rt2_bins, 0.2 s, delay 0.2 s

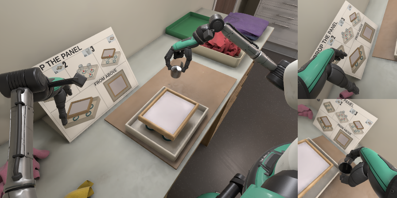R 566 -153 170, -12 23 -96, 84 54 3, 42, tips 15 18 124, 24 75 125, 6 76 125, -10 42 56, -22 42 51. L 607 297 214, 0 -1 -100, -88 48 -1, 96, tips 15 12 123, 21 -106 124, 4 -106 125, -13 -107 122, -28 -104 102. Camera 149 355 666, 52 -45 -73, -64 -77 2

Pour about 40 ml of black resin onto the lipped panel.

0 109 155 125 116 122 147 181 128 128 128 128 128 128 128 128 128 128 128 128 128 128 128 128 128 128 128 128 128 0 128 128 128 128 128 128 128 128 128 128 128 128 128 128 128
